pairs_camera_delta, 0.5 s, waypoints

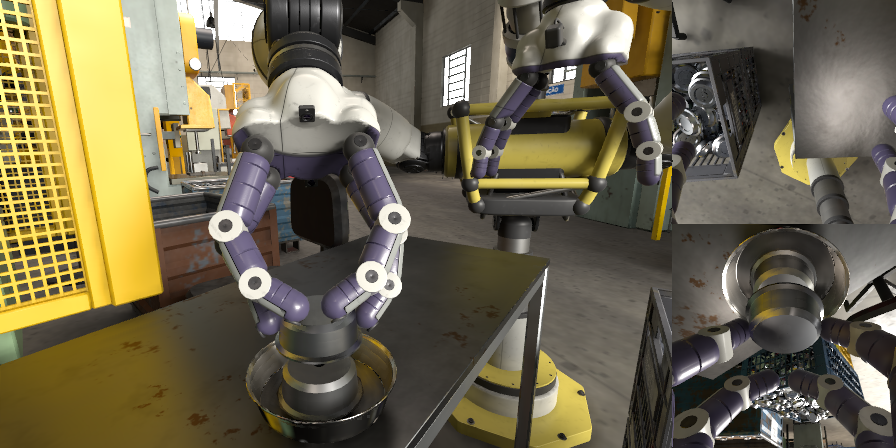R -18 74 311, 7 95 -31, 100 -5 7, 69, tips 29 -46 234, 29 49 235, -29 17 227, -29 -18 228. L 366 -94 572, 3 98 22, -72 -13 68, 202, tips 29 117 235, 29 -117 235, -29 -117 235, -29 117 235. Camera 257, -3 -98 -22

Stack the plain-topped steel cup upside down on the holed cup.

R: position x=+0 y=+28 z=+6 rotation rx=-0.1 ry=+0.0 rz=+0.0 grip=-14 thumb thumb_x=+0 thumb_y=+22 thumb_z=-5 index index_x=+0 index_y=-32 index_z=-8 middle middle_x=+0 middle_y=+0 middle_z=+0 ring ring_x=+0 ring_y=+0 ring_z=+0 | L: position x=+0 y=-1 z=+0
